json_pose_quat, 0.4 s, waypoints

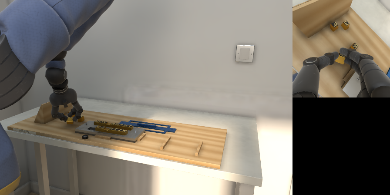R 613 81 59, 48 27 -84, 71 -67 20, 7, tips 0 -18 176, 15 4 176, -15 19 179. Base. Camera -232 -723 447, 87 42 -26, 44 -90 1
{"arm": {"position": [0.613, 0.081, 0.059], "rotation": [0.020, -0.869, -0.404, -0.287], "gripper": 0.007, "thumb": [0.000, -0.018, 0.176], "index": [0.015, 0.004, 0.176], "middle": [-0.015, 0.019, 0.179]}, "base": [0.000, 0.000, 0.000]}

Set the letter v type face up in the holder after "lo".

{"arm": {"position": [0.607, 0.080, 0.057], "rotation": [0.035, -0.811, -0.376, -0.447], "gripper": 0.000, "thumb": [0.000, -0.013, 0.174], "index": [0.015, 0.004, 0.175], "middle": [-0.015, 0.011, 0.176]}, "base": [0.000, 0.000, -0.001]}
